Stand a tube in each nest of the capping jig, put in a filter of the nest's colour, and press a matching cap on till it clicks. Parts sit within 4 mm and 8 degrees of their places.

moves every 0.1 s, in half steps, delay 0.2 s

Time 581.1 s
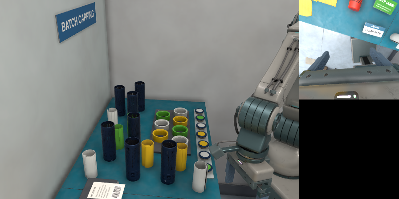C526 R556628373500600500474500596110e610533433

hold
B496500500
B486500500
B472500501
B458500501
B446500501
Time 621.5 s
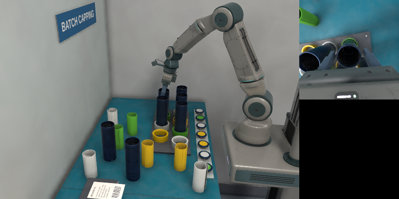C526 R518649578480598504521500598076e576539521

hold
R500486500
R500470498
R499444494500500498500
R495426489500502496500
R481418474499500494500
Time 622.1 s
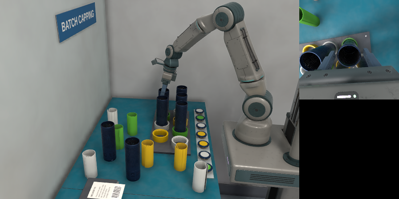C526 R518646578480598504520500598076e577538520

R469426457497500494500
R452444437497500494500
R443458424499500494500
R435474413499500494500
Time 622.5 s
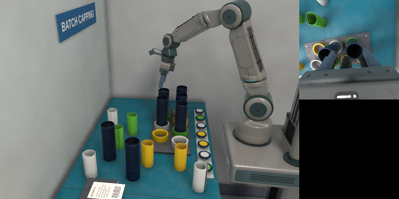C526 R515633575482598504521500598076e581536515

R433486409499500494500
R433498409
R433502409500500496500
R433508409497500494500e456518471
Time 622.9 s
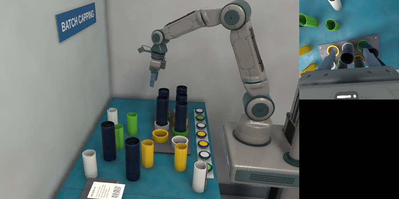C526 R502625557487599503521500598076e579536510

R431512410497500494500
R431516410498500496500
R433516409500500496500
R433518411500500496500
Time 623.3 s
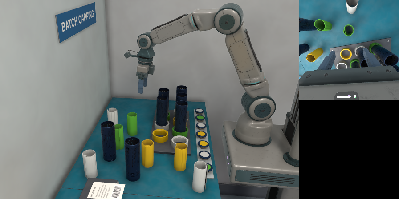C526 R488627539490600502521500598076e571539505

R433520409499500494500
R433520411
R433520411498500496500
R433522411498500496500
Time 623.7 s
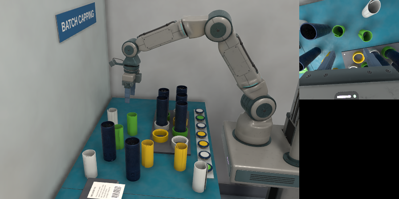C526 R475630521494600502521500598076e560545499

R435526413499500494500
R443528424500498496500
R454526439498500496500
R469522461498500498500
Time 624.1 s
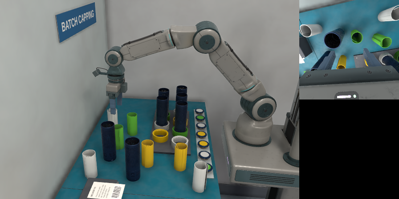C526 R462635503497600501521500598076e549555493

R483518478500500498500
R493512491
hold
hold
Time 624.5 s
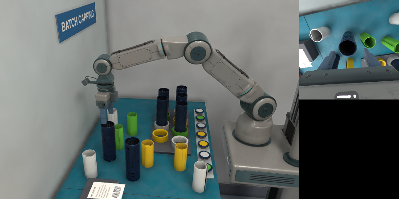C526 R455639494500600500521500598076e541562490

hold
hold
hold
R500512500
R500528498
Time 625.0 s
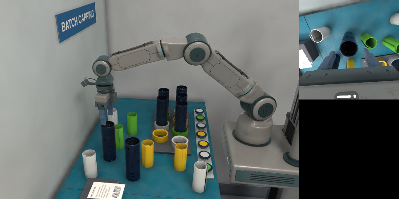C526 R454640493500600500521500598076e541563489

R500546498
R500554500
R500550500
R500540500500500500478
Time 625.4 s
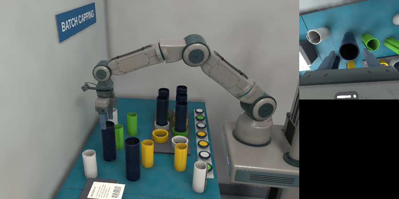C526 R454646493500600500521500598076e540564489

R500522500
hold
R502506500
hold
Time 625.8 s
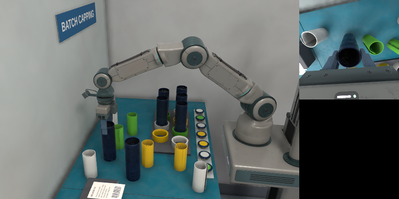C526 R454653493500600500521500598059e538566489

R502506500500500500493
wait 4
R502494500
R506482501
R527468507
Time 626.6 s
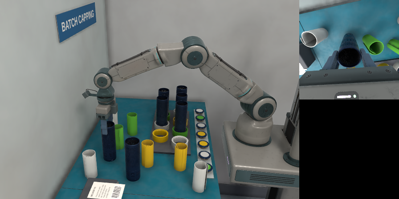C526 R454653493499600500521500598059e538566489

R552462514
R577462521
R594464525e577428503
R606470528
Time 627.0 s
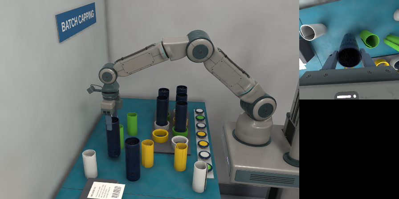C526 R459648494499600500521500598059e543560489

R610474527
R608476527
R608478527
R608478527
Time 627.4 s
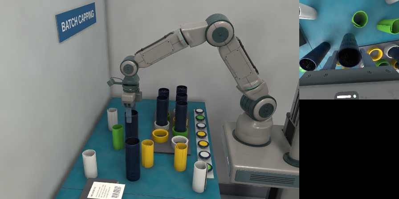C526 R482641500499600500521500598059e560546491

R610480527
R610482527
R608484527
R608486529
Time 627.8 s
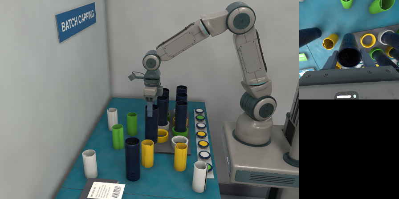C526 R504637505499600500521500598059e578536495

R606488528
R594496525
R577502519
R550508514
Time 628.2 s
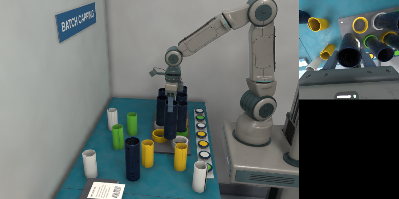C526 R525635511499600500521500598059e598530500

R529510507
R510508503500500500500
hold
hold
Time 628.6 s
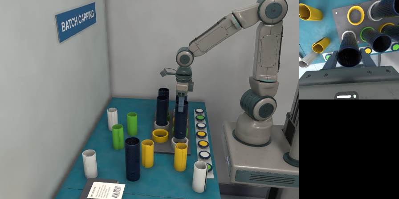C526 R534637513499600500521500598059e608529503

hold
R500512500
R502528498
R502542498
R500546498
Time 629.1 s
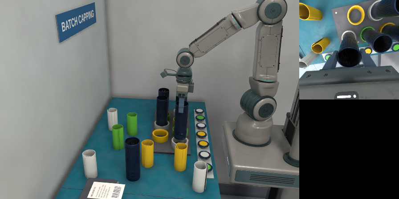C526 R535638513499600500521500598059e608529502

R500544500
R498538500
R500524500
R500510500500500500517
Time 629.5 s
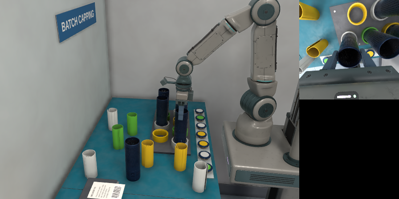C526 R535646513499600500521500598059e601530501

hold
R500502500
hold
hold
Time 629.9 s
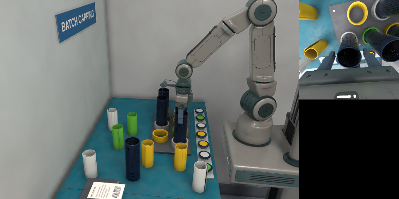C526 R535649513499600500521500598076e598530501

hold
R500486500
R500468500
R496444497
R491428489
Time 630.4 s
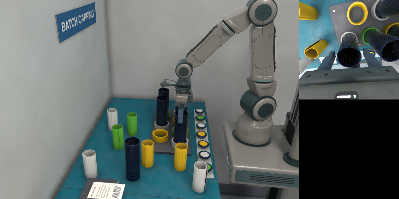C526 R535648513499600500521500598076e599530501

R475426475
R459434461
R441452445
R427470432
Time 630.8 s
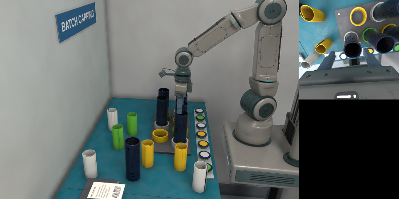C526 R531634510499600500521500598076e607530502

R420486423
R418498419
R418508421
R418514421
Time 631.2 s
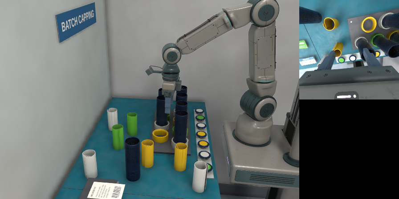C526 R519629498499600500521500598076e598530499

R418516423e420526455
R418518421
R420522423
R422524425
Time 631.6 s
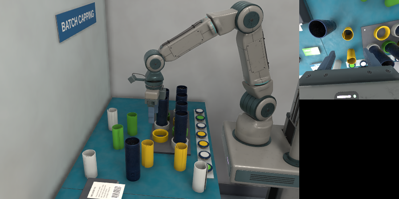C526 R503631482500600500521500598076e582535491

R432526436
R445526446
R464526466
R480520482
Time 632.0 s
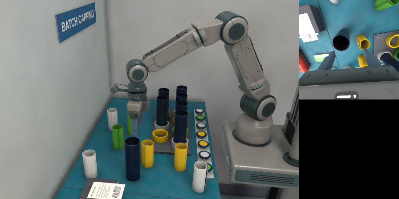C526 R486637466500600500521500598076e567543482

R493512495
hold
R500500500
hold
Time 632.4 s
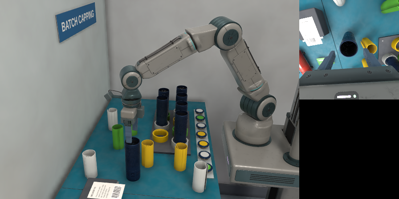C526 R482640462499600500521500598076e562547479

hold
R500512500
R500528498
R500546498
R500554500
R500550500
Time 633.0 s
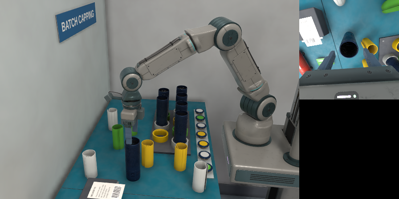C526 R482641462499600500521500598076e561547479

R500538500500500500478
R500520500
R500510500
hold
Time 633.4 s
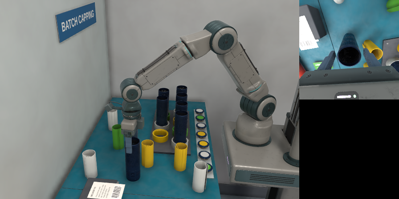C526 R482652462500600500521500598076e558550478

hold
hold
hold
hold
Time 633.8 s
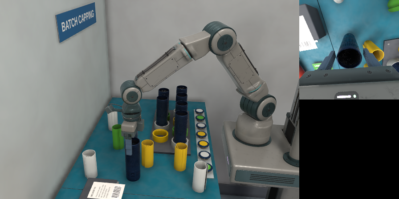C526 R482653462499600500521500598062e557550477

hold
R500484500500500500493
R500464500
R500432502
R503406506
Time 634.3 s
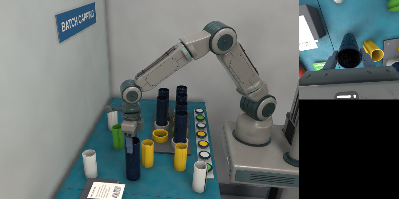C526 R482653462500600500521500598059e558550478

R506388513500500500504
R511386523
R517398538
R524414551
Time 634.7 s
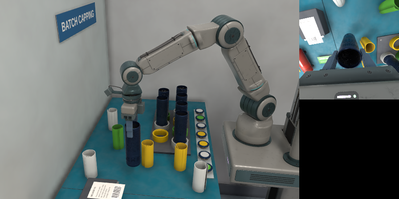C526 R483636463500600500521500598059e563545480

R533438571
R538460584
R544486597
R547506603
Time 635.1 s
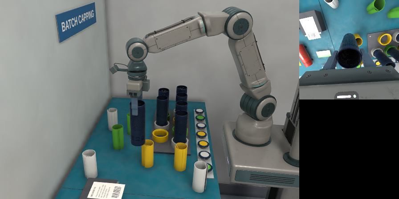C526 R488618475499600500521500598059e572539486

R549524605
R549534603
R547540603
R547542603
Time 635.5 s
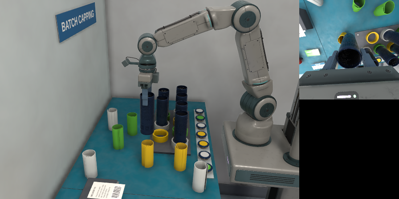C526 R497619495499600500521500598059e581535494

R546544599
R546548595
R539548586
R531544571
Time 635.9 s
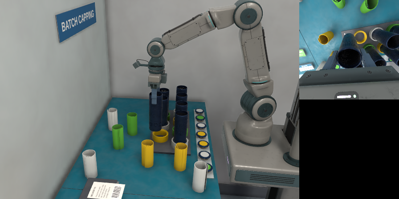C526 R507628515499600500521500598059e586533499

R522536546
R513526525
R505514509500500500500
hold
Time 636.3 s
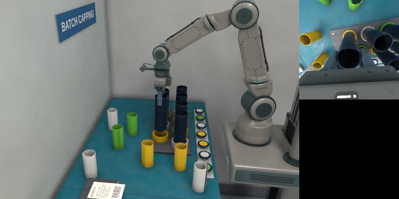C526 R512637528499600500521500598059e585533502

hold
hold
R498512498
R496526497
R496540497
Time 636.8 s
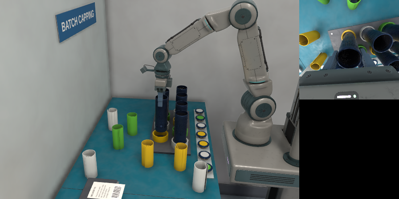C526 R513638529500600500521500598059e584534503

R498544498
R502544500e471512493
R502538502
R500524500
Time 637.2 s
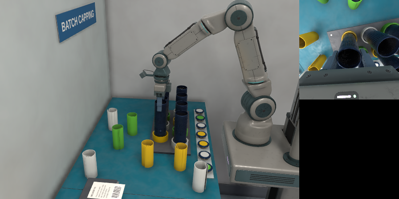C526 R512645528500600500521500598059e580535503

R500512500500500500517
hold
R500500500
hold
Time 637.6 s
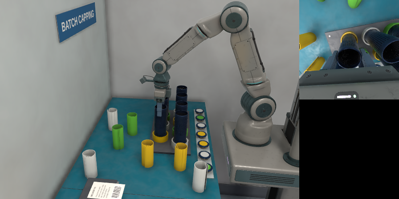C526 R512650528499600500521500598070e576536502

hold
hold
R500488500
R500472500
R500446496
